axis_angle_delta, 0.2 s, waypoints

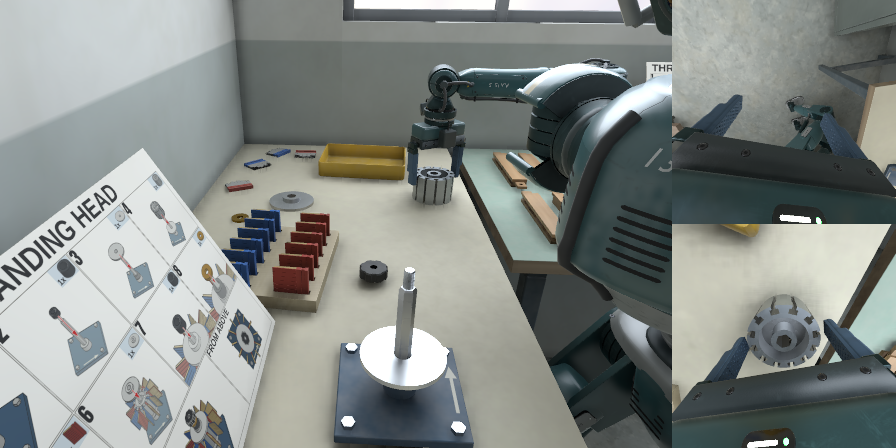R 126 -558 55, -1 1 -100, -95 -30 0, 105. L -4 561 175, -1 0 -100, 84 -54 -1, 110. Base. Camera 472 428 449, -11 -88 -45, -99 12 0

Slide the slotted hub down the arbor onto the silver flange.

right position: 0.0 0.0 -0.4; rotation: -0.79 -0.61 -0.02 0.4; gripper: 7.0
left position: 0.0 0.0 0.0
base: 0.0 0.0 0.0
